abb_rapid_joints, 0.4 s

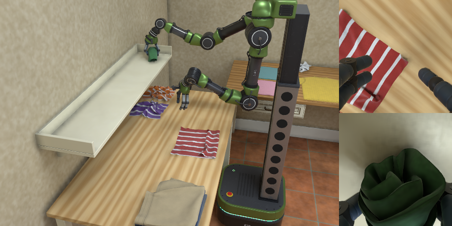R joints -2 53 61 13 -76 161, 800 -173 354, 0 0 -100, -93 -38 0, 24, tips 0 -20 146, 12 20 147, -12 23 147. L joints 12 -4 125 35 -91 119, 487 246 224, 20 7 -98, 57 -82 6, 60, tips 0 39 145, 12 -38 146, -12 -38 146. Torso joints 728. Base. Camera 60 1904 1182, 25 -82 -51, -96 -27 -2
T_ROB_R: MoveAbsJ [-1.9,53.2,60.6,13.3,-75.9,160.9], vmax, fine, tool0;
T_ROB_R: g_MoveTo 24.2;
T_ROB_R: Set_thumb [0.0,-19.7,145.6];
T_ROB_R: Set_index [11.5,20.0,146.7];
T_ROB_R: Set_middle [-11.5,23.1,146.9];
T_ROB_L: MoveAbsJ [12.1,-3.8,125.2,35.1,-91.0,118.8], vmax, fine, tool0;
T_ROB_L: g_MoveTo 60.0;
T_ROB_L: Set_thumb [0.0,39.0,145.3];
T_ROB_L: Set_index [11.5,-38.0,146.2];
T_ROB_L: Set_middle [-11.5,-38.2,146.1];
Set_torso [727.6];
Set_base [0.0,0.0,0.0];

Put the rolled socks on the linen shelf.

T_ROB_R: MoveAbsJ [-1.9,53.2,60.3,13.3,-75.5,160.9], vmax, fine, tool0;
T_ROB_R: g_MoveTo 22.5;
T_ROB_R: Set_thumb [0.0,-18.7,145.3];
T_ROB_R: Set_index [11.5,19.5,146.1];
T_ROB_R: Set_middle [-11.5,22.6,146.9];
T_ROB_L: g_MoveTo 60.4;
T_ROB_L: Set_thumb [0.0,39.5,145.3];
T_ROB_L: Set_index [11.5,-38.2,146.2];
T_ROB_L: Set_middle [-11.5,-38.5,146.1];
Set_base [0.1,-0.2,0.0];
